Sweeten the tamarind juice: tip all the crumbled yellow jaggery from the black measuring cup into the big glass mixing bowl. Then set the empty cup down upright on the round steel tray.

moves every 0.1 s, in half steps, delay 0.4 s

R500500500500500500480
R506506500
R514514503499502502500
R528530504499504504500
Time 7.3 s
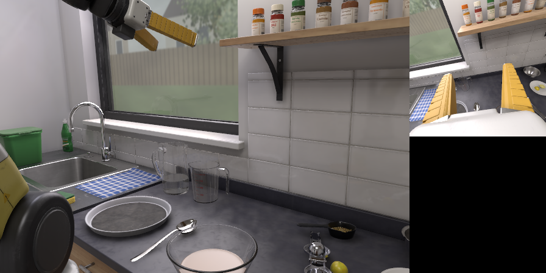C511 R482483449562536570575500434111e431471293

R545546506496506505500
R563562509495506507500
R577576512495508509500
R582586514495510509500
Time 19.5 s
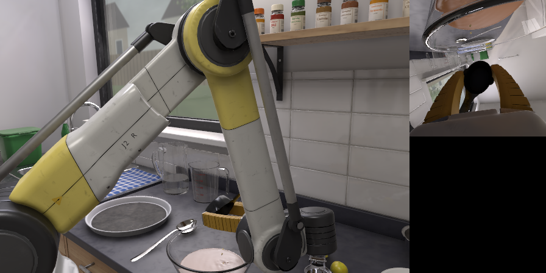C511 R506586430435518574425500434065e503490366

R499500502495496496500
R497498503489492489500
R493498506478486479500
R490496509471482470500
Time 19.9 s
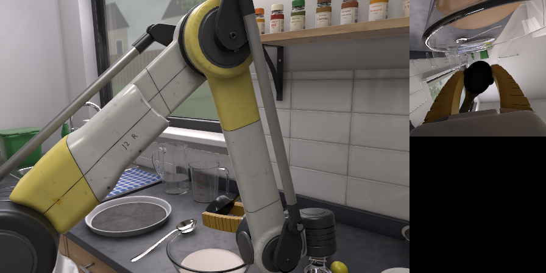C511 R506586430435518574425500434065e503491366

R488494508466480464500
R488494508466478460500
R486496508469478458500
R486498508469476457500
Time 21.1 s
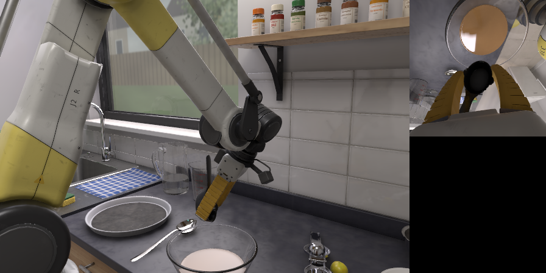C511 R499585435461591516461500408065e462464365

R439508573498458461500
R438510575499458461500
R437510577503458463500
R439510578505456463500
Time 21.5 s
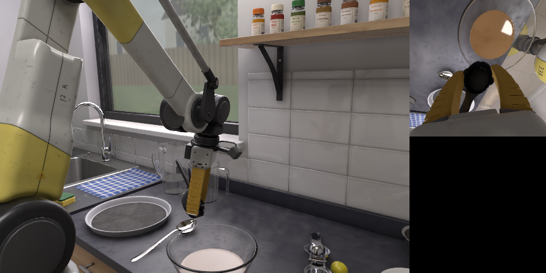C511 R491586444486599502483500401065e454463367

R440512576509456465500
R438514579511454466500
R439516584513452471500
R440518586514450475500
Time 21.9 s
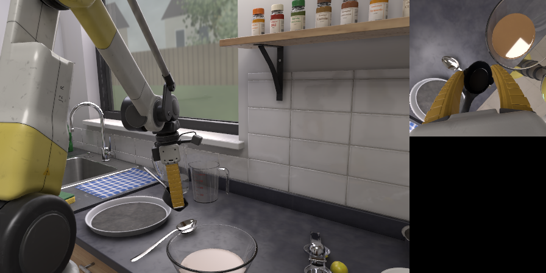C511 R476588462517598503518499402065e444464375

R439518588515448478500
R438520592518446481500
R440522593516448485500
R440524597518446485500
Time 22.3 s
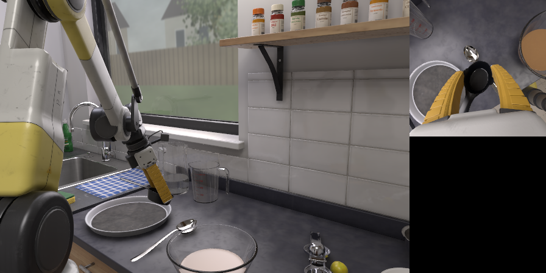C511 R465591477534592517546499411065e439467382

R442522598519446488500
R443524596521446491500
R448536594519448494500
R457550582517456496500
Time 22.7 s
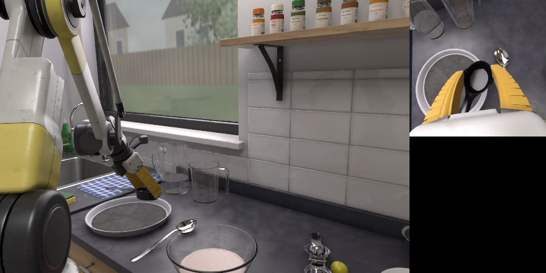C511 R451595497536584541576499435065e433472391

R472566558511468498500
R488574527506484500500
R497566509503494503500
R501550503
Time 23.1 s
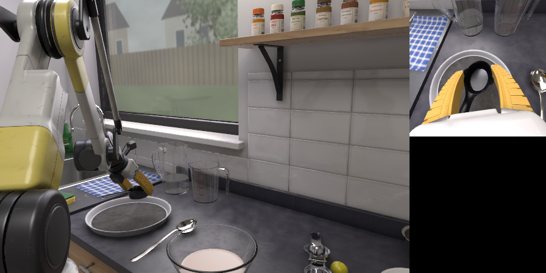C511 R440602517523575562594499467065e431480402

R502534501
R503522499
R501512498
hold
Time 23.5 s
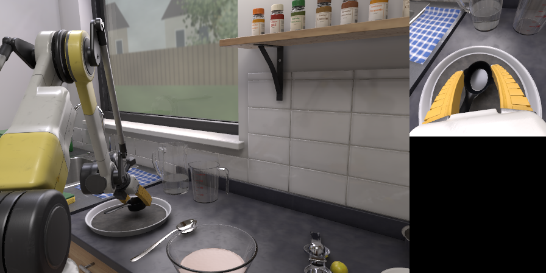C511 R436616522516571568597500478065e431492413

hold
hold
hold
hold
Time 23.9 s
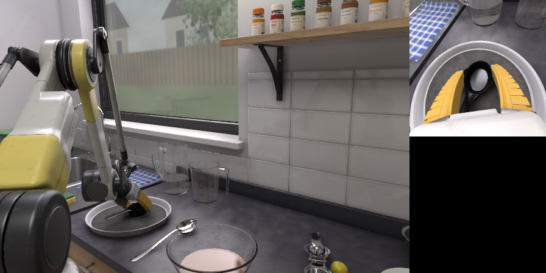C511 R437620522515572568597500477065e431495416

hold
R500500500500500500525
hold
hold
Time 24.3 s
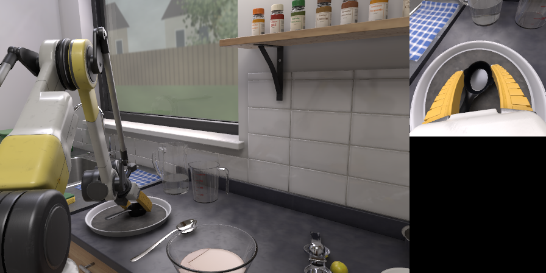C511 R437620522515572568597500477065e431495416

hold
hold
hold
hold
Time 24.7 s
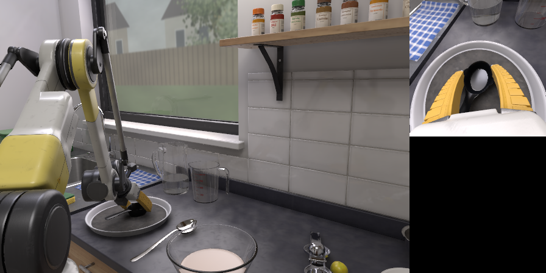C511 R437620522515572568597500477065e431495416

R501494498
R498484493
R496464483
R493442474
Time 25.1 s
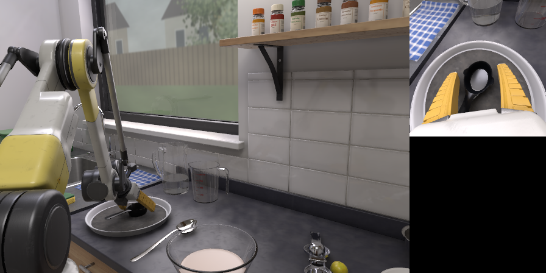C511 R437620522515572568597500477091e431495416

R492424465
R491412460
R491416462
R493426467
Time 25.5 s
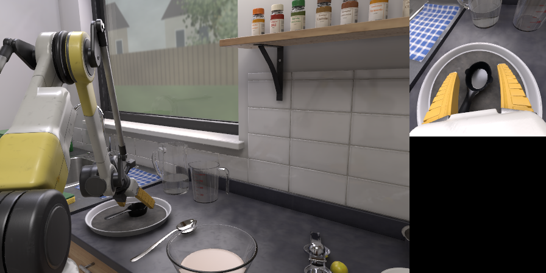C511 R436615520515572568597500477091e431492413

R495444474
R497464484
R498480493
hold
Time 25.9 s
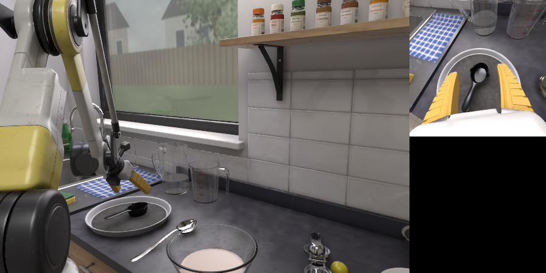C511 R434598512515572567597500477091e431479400

hold
hold
hold
hold
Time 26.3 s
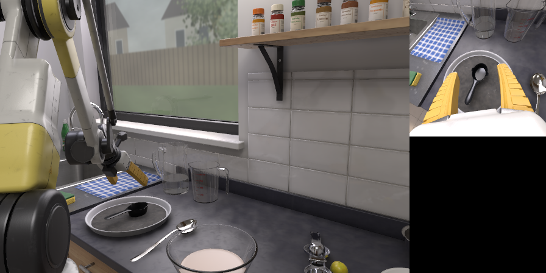C511 R434591509515572568597500477091e431473392

hold
hold
hold
hold
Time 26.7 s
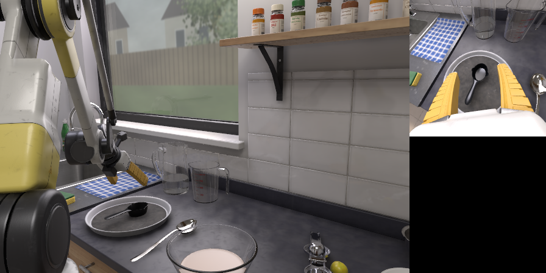C511 R434591509515572568597500477091e431472392

hold
hold
hold
hold
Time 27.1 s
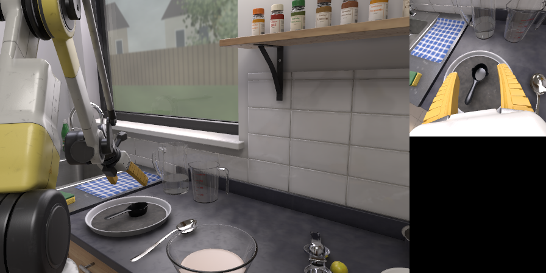C511 R434591509515572568597500477091e431473392

hold
hold
hold
hold
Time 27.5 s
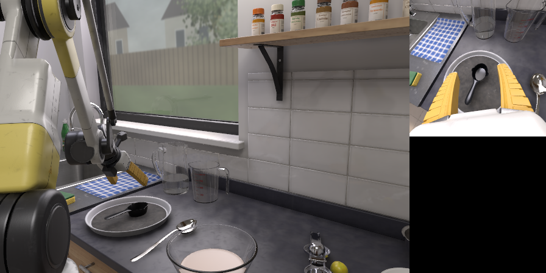C511 R434591509515572568597500477091e431473392

hold
hold
hold
hold
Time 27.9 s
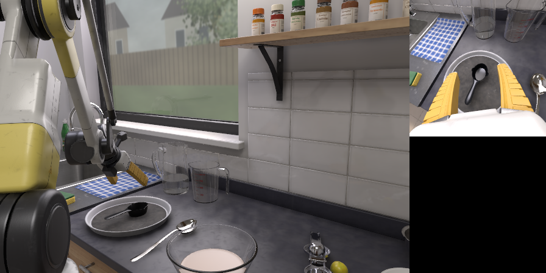C511 R434591509515572568597500477091e431473392

done
